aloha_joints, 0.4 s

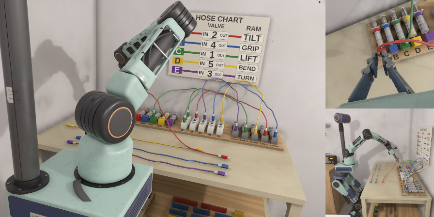R joints -156 -50 -117 99 -84 49 78, 657 168 921, 53 2 -85, -5 -100 -6, 13. Torso joints 296. Camera -521 -281 1295, 92 24 -31, 28 -96 7
[-2.719, -0.870, -2.035, 1.726, -1.459, 0.853, 1.369, 0.09, 0.296]

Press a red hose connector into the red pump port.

[-2.730, -0.961, -2.044, 1.736, -1.659, 0.866, 1.423, 0.00, 0.296]
